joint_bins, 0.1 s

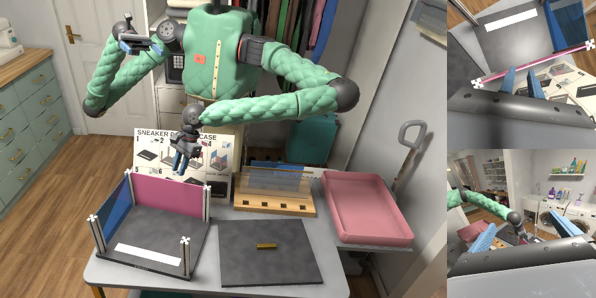R joints 45 31 -16 144 -119 66 9, 575 -63 1403, 55 84 -7, 83 -52 20, 110. L joints 96 49 -103 117 -110 65 51, 758 156 1066, 37 -14 -92, -39 -92 -1, 26. Torso joints 765. Base. Camera 1466 571 1767, -76 -27 -59, -37 93 5

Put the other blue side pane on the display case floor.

128 128 128 128 128 128 128 255 129 138 126 135 131 125 112 60 128 128 128 128
